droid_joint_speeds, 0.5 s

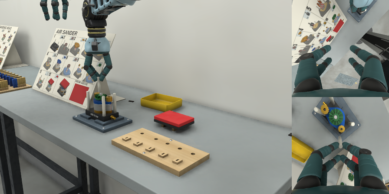R joints 69 11 -98 84 -109 77 119, 419 18 1015, -1 -1 -100, -75 66 0, 4, tips 19 -10 131, 19 11 131, -19 6 130, -19 -6 130. L joints 93 61 -90 129 -87 91 -74, 373 191 1214, 0 0 -100, -79 -61 0, 44, tips 19 30 131, 19 -30 131, -19 -31 131, -19 30 131. Torso joints 930. Base. Camera -198 -835 1258, 67 68 -29, 71 -70 -1

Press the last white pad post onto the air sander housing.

[-0.03, -0.01, -0.02, -0.04, -0.02, -0.03, -0.02, 1.00, 0.000, 0.000, 0.000, 0.000, 0.000, 0.000, 0.000, 0.000, 0.000, 0.000, 0.000, 0.000, 0.00, 0.00, 0.00, 0.00, 0.00, 0.00, 0.00, 0.61, 0.000, 0.000, 0.000, 0.000, 0.000, 0.000, 0.000, 0.000, 0.000, 0.000, 0.000, 0.000, 0.000, 0.000, 0.000, 0.000]
